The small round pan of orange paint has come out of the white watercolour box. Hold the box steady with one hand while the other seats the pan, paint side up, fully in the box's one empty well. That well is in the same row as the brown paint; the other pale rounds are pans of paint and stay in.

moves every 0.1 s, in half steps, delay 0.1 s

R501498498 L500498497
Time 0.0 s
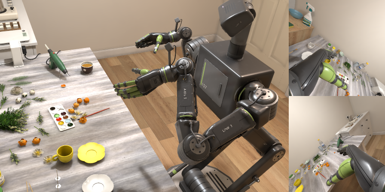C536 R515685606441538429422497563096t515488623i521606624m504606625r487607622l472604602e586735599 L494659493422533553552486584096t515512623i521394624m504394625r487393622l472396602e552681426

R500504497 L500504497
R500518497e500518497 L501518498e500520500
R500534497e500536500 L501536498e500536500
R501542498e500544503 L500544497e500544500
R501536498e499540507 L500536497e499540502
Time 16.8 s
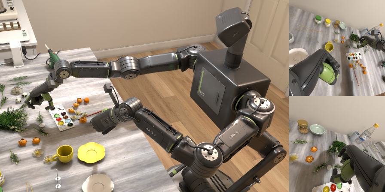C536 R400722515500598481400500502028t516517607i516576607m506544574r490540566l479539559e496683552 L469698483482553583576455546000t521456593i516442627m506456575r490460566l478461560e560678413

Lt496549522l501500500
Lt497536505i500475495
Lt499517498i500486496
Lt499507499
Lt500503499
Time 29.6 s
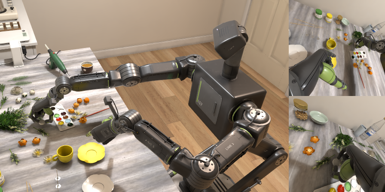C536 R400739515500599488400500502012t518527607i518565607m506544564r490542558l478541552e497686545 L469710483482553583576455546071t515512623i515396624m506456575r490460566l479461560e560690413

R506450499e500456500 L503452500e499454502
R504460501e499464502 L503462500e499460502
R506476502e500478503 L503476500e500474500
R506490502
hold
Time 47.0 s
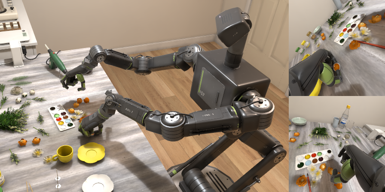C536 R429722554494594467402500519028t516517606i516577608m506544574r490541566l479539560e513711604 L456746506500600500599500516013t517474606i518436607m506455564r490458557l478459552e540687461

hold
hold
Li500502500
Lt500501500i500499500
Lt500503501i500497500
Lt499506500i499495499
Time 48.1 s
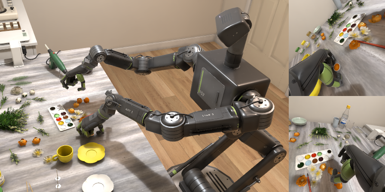C536 R429722554494594467402500519028t516517606i516577608m506544574r490541566l479539560e513711604 L456747506500600500599500516028t516483607i516423607m506456571r490460562l478460556e540687460

R503498497 L503474497m500500502r500500502
R513498480503500500500 L506456489r500500502l500500502
R527500457508502499500 L512442482503500503500m500500501l500500502
R538506433512502497500 L518436461512496510500
R548510415515502497500 L528438443522494518500
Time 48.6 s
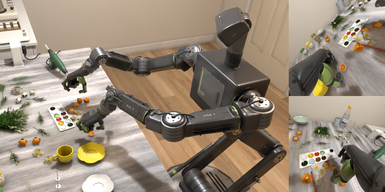C536 R432722549494595470402500520028t516517606i516577608m506544574r490541566l479539560e513711602 L457737504498600502599502516028t516482606i516423607m506456574r490460566l478460558e540683456

R552512406518502497500 L535446428525494523500l501501501e538494379
R552516406518502497500 L539458423527494524500
R551522408518502497500 L541470420527494524500
R550526412518502497500 L539478419528494523500
R549532414517502495500e492506427 L539484416528494523500
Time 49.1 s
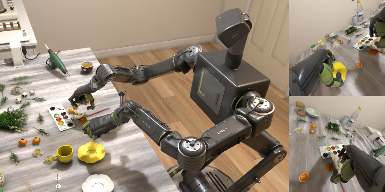C536 R445728525497599486402500522028t516517606i516577608m506544574r490541566l479539560e508715586 L466725485476594524595518524028t516482606i516423607m506456574r490460566l479461560e552684425

R546538417517504495500e496506428 L540490414527494524500
R542542429515502497500 L542492416527496524500
R534542442512502497500 L542496416527496524500
R523534462 L535496428522494520500
R515528478503500500500 L528500446519496515500e565520470
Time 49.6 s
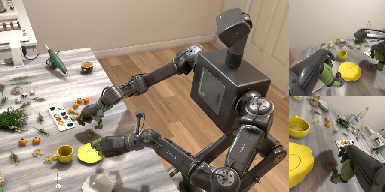C536 R456738506500600500403500524028t516517606i516577608m506544574r490541566l479539560e507718568 L475722463456578544589530535028t516482606i516423607m506456574r490460566l479461560e576694403

R506516492 L515500471511498509500
R503504500 L506500489
hold
hold
hold
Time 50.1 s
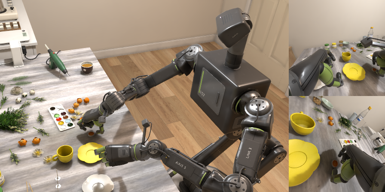C536 R457741504500600500403500524028t516517606i516577608m506544574r490541566l479539560e509720566 L478722457451572549586533539028t516482606i516423607m506456574r490460566l479461560e586697399

hold
L500498503
R500498503 L499500504
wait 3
Lt502499501i500498502m500500501
Lt524487504i500484507m499499514r500500502l500500501
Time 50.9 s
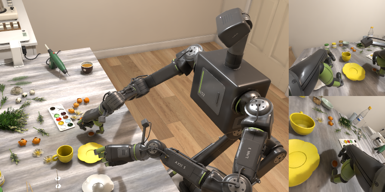C536 R457741505500600500403500524028t516517606i516577608m506544574r490541566l479539560e509720566 L477723457451573548586532539028t516482606i516423607m506456574r490460566l479461560e585697400

Lt545467498i501461506m498476543r499494531l500501511
Lt549447485i505444492m498424546r495454554l493482538
Lt529437470i507454486m499394513r493410538l483442540
Lt497442467i508475486m500413485r494405505l480419514
Lt486462476i507491493r496440482l484436492
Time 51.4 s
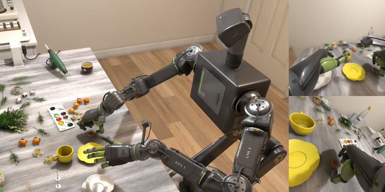C536 R457741505500600500403500524028t516517606i516577608m506544574r490541566l479539560e509720566 L477723458451573548586532539042t573424590i521364603m504370620r485398621l468428604e585697400

Lt492484489i503498499m500495495l496473487
Lt499503503i496519516m500522515r500499498l500492493
Lt496522513i491551528m499566520r502540517l503515509
Lt482535515i492579524m501596488r505586502l510555510
Lt469544504i497574509m502582455r507591467l516577485
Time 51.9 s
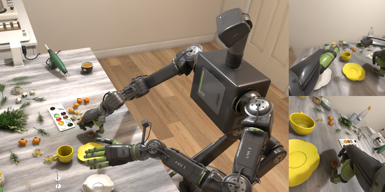C536 R457741505500600500403500524028t516517606i516577608m506544574r490541566l479539560e509720566 L477723458451573548586532538003t558410585i519391622m503393625r484382616l461390596e585697400

Lt469538494i500546498m504543451r506557449l514561461
Lt479524493i501518496r503518460l510526460
Lt489511497i500506498m500501492l504503480
Lt495504498r500501494l501500494
R500500503 Lt497503498
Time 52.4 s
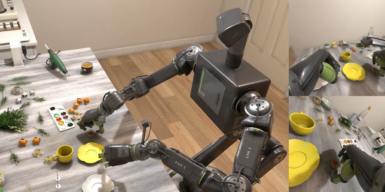C536 R457741505500600500403500524028t516517606i516577608m506544574r490541566l479539560e509720566 L477723458451573548586532539000t523453582i517451625m506456575r490460568l477461561e585697400

R499504504
R499508504 Li500501500
R499510504
R501510506 Li500499500
R502508504
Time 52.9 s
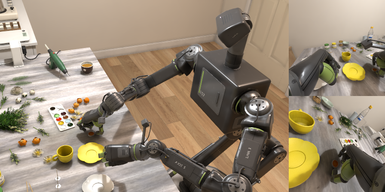C536 R457744505500600500403500524028t516517606i516577608m506544574r490541566l479539560e509720567 L477723458451573548586532539000t521456580i517453624m506456574r490460566l478462560e585697400

R502508501 Li500499500
R500508500
R500510500 Li500498501
R502510501 Li500498501
R504510501
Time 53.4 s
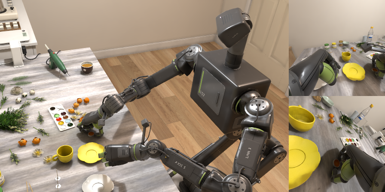C536 R456747505500600500403500524028t516517606i516577608m506544574r490541566l479539560e510721567 L477723458451573548586532539000t521456580i518454624m506456574r490460566l478462560e585697400

R502510501
R502498501
Rt501500500
hold
hold
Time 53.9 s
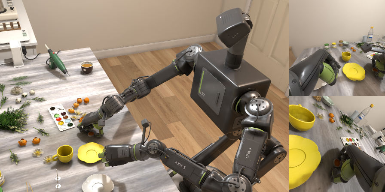C536 R456747505500600500403500524028t516517606i516576607m506544574r490541566l479539560e510722567 L477723457451573548586532539000t521456580i518452625m506456574r490460566l478462560e585697400

hold
hold
Rt500505500i500495500
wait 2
Ri501495500
Rt501501500i501495500
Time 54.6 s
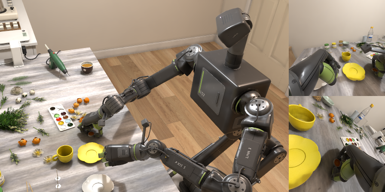C536 R457747505500600500403500524021t516522606i517572607m506544574r490541566l479539560e510722567 L477723458451573548586532539000t521456580i518452625m506456574r490460566l478462560e585697400

hold
Rt500496500i501495500
Ri500495500
hold
Ri500495500
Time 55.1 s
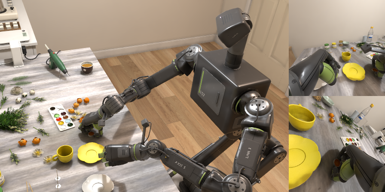C536 R457747505500600500403500524019t517520606i518565607m506544574r490541566l479539560e510722567 L477723458451573548586532539000t521456580i518452625m506456574r490460566l478462560e585697400

Ri501495500
hold
Ri501495500
Ri500495500
R502500501t500503499i500499499m500500499r500500499
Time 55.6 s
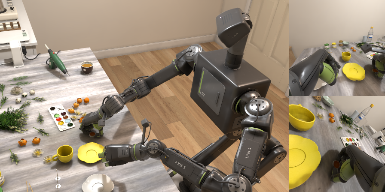C536 R457747505500600500403500524018t517518607i519559608m506544574r490541566l479539560e510722567 L477723458451573548586532539000t521456580i518452625m506456574r490460566l478462560e585697400

Rt500505499i500498498m500500497r500500497l501500498
Rt500505499
R502498501t500504499i501496498m500500497r500500497l501500497
Rm500500497r500500497l501500497
Ri501495498m500500497
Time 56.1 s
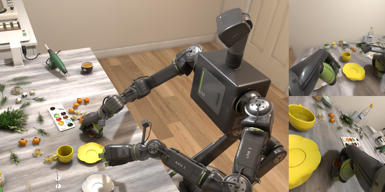C536 R457747505500600500403500524015t517521607i518559608m506544571r490540564l479539557e510722567 L477723457451573548586532539000t521456580i518452625m506456574r490460566l478462560e585697400

Rm500500497r500500497l500500498
hold
Rm500500497r500500497l500501498
R502496501 L497498507
R502488501 L485500522
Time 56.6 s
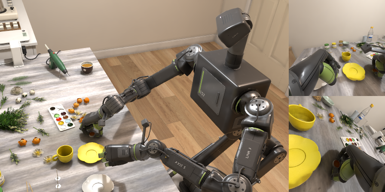C536 R457747505500600500403500524015t517522607i518560608m507544567r491540559l479539554e510722567 L477723458451573548586532539000t521456580i518452625m506456574r490460566l478462560e585697400

R497480503m500501498r499501499l500501499 L470502537
R494474508 L457502553
R485470516500502500500 L451504561
R474468526500506500500r500502499 L449506564e436510551
R463470537500512500500 L450506565
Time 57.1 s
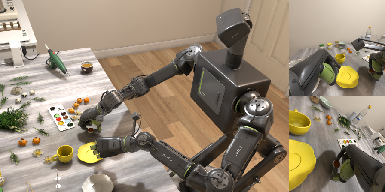C536 R454741508500600500403500525015t517522607i518560608m507545564r490541558l479541552e509720568 L467724470451573549587532538000t521456580i518452625m506456574r490460566l478462560e574701407

R452474546500518500500 L449506564
R446476551500522500500 L450508562
R445482553500524500500 L450510562
R445486553499526502500 L450510562e452502566
R446492554499526502500 L451512561e452498569
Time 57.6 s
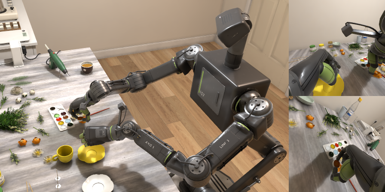C536 R440736520501600500409500542015t517522607i518560608m507545564r490543557l479541552e505714569 L453727487452573549587532538000t521456580i518452625m506456574r490460566l478462560e559704423

R445494556500524500500 L451514561e456498575
R443498555502524501500 L453518562
R445502553500524503500 L454520561e465494582
R446508551499524502500 L454524558e465484585
R451514548500520500500 L456524552e470484589
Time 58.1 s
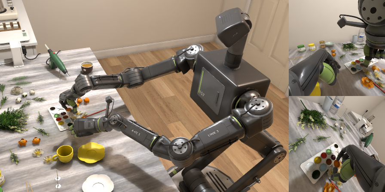C536 R425737535500600499422501562015t517522607i518560608m507545564r490543557l479541552e502708569 L439732504451573548587532538000t521456580i518452625m506456574r490460566l478462560e548703443

R459518539502514501500 L465526544e478492588
R470520527502508501500 L474524533
R485520516 L485520522
R494514508 L493512512
hold
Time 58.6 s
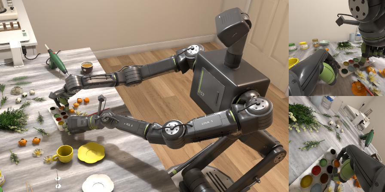C536 R416742543501600500428501569015t517522607i518560608m507545564r490543557l479541552e500703566 L431739513451573548587532538000t521456580i518452625m506456574r490460566l478462560e543700464

hold
hold
hold
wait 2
R504496498 L507496498
hold
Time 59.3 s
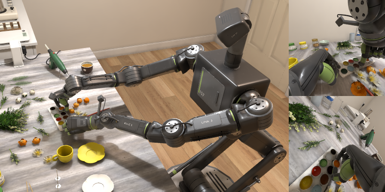C536 R415743543501600500428501569015t517522607i518560608m507545564r490543557l479541552e500704566 L430740514451573548586533538000t521456580i518452625m506456574r490460566l478462560e543700466

Rt499502499l500501500
hold
hold
L504498498
L507498498
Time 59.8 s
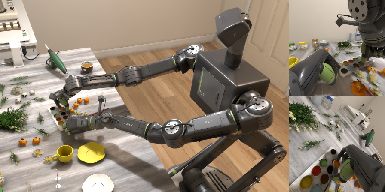C536 R415743543501600500428501569015t516522607i518560608m507545564r490543557l478542552e500704566 L431739514451573548586533538000t521456580i518452625m506456574r490460566l478462560e543701465

L508502496
L505508497
L504510498
L504506501
L504502501
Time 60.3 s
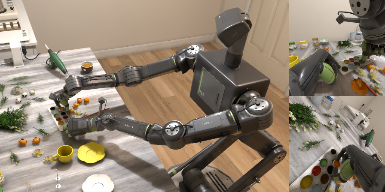C536 R415743543501600500428501569015t516522607i518560608m507545564r490543557l478542552e500704566 L431742513451573548586533538000t521456580i518452625m506456574r490460566l478462560e544702465

hold
hold
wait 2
L501498498
L501500498
L504502498
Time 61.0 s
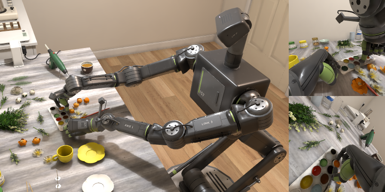C536 R415743543501600500428501569015t516522607i518560608m507545564r490543557l478542552e500704566 L431742513451573548586533538000t521456580i518452625m506456574r490460566l478462560e544702465

Li499499500
L504502498i499500500
hold
Li499499500
hold
R500498500
R497498503 Li499498501
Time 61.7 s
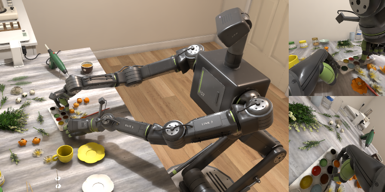C536 R415743543501600500428501569015t516522607i518560608m507545564r490543557l478542552e500704566 L431742513451572549586533538000t521456580i517453624m506456574r490460566l478462560e544702466

R496500505
R496504505
R499506502
R502506501 Li499500500
R503506500 Li500501500
